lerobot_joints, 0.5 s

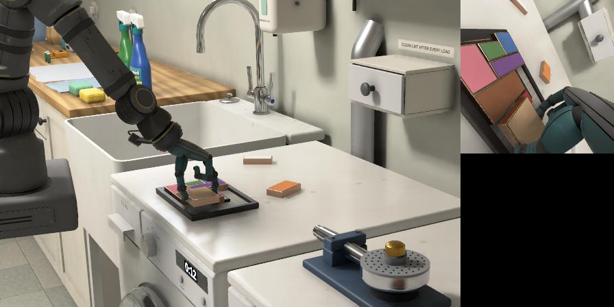R joints 56 10 28 137 114 9 -158, 416 -154 892, 6 -28 -96, 98 18 1, 34, tips 13 7 105, 14 70 105, 5 38 53. Torso joints 537. Base. Camera 127 -1579 1373, 23 93 -27, 97 -25 -4
{"j1.pos": 55.8, "j2.pos": 9.7, "j3.pos": 27.7, "j4.pos": 136.8, "j5.pos": 114.3, "j6.pos": 9.1, "j7.pos": -157.8, "grip.pos": 42, "thumb_x.pos": 12.6, "thumb_y.pos": 7.2, "thumb_z.pos": 104.5, "index_x.pos": 13.5, "index_y.pos": 70.0, "index_z.pos": 105.2, "middle_x.pos": 5.0, "middle_y.pos": 37.7, "middle_z.pos": 53.2, "t1.pos": 536.9, "forward.pos": 0.0, "left.pos": 0.0, "turn_left.pos": 0.0}

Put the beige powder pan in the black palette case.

{"j1.pos": 49.9, "j2.pos": 12.4, "j3.pos": 21.5, "j4.pos": 136.7, "j5.pos": 126.2, "j6.pos": 10.9, "j7.pos": -170.1, "grip.pos": 24, "thumb_x.pos": 13.6, "thumb_y.pos": 18.6, "thumb_z.pos": 103.6, "index_x.pos": 14.1, "index_y.pos": 59.1, "index_z.pos": 104.1, "middle_x.pos": 5.0, "middle_y.pos": 37.2, "middle_z.pos": 53.4, "t1.pos": 536.9, "forward.pos": -0.1, "left.pos": 0.0, "turn_left.pos": 0.0}
